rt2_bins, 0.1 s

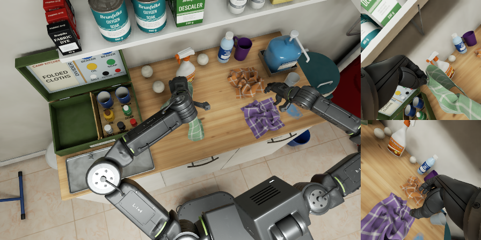R 493 -329 1101, 3 1 -100, 99 14 4, 53, tips 13 7 105, 18 72 106, 3 72 105, -11 73 102, -24 74 92. L 561 64 1262, 27 -5 -96, -95 18 -27, 0, tips 13 -34 105, 18 -43 106, 4 -35 104, -10 -38 102, -23 -40 92. Base. Camera 141 207 2077, 35 -12 -93, -29 -96 1

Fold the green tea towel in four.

0 128 128 128 128 128 128 88 128 128 128 128 128 128 128 128 128 128 128 128 128 128 128 127 133 138 128 126 130 254 128 128 128 128 128 128 128 128 128 128 128 128 128 128 128 128 128 128
